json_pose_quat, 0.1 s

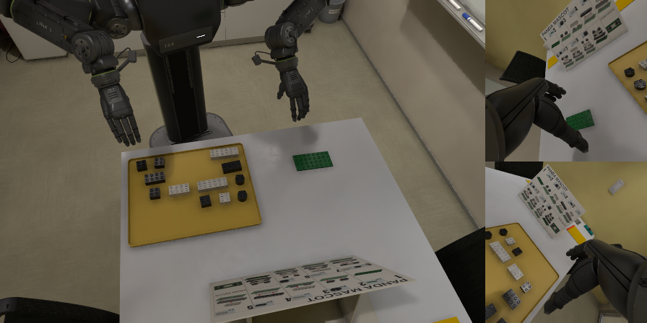R 493 -283 1056, 0 0 -100, 100 0 0, 81, tips 13 -10 103, 18 89 104, 3 90 105, -11 90 102, -24 88 86. L 546 158 979, 0 0 -100, -100 0 0, 81, tips 13 10 103, 18 -89 104, 3 -90 105, -11 -90 102, -24 -88 86. Base. Camera 1128 -290 1709, -52 27 -81, 44 90 1
{"right": {"position": [0.493, -0.283, 1.056], "rotation": [0.001, -0.707, -0.707, 0.000], "gripper": 0.081, "thumb": [0.013, -0.010, 0.103], "index": [0.018, 0.089, 0.104], "middle": [0.003, 0.090, 0.105], "ring": [-0.011, 0.090, 0.102], "little": [-0.024, 0.088, 0.086]}, "left": {"position": [0.546, 0.158, 0.979], "rotation": [0.000, 0.707, -0.707, -0.001], "gripper": 0.081, "thumb": [0.013, 0.010, 0.103], "index": [0.018, -0.089, 0.104], "middle": [0.003, -0.090, 0.105], "ring": [-0.011, -0.090, 0.102], "little": [-0.024, -0.088, 0.086]}, "base": [0.000, 0.000, 0.000]}

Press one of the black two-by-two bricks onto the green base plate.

{}
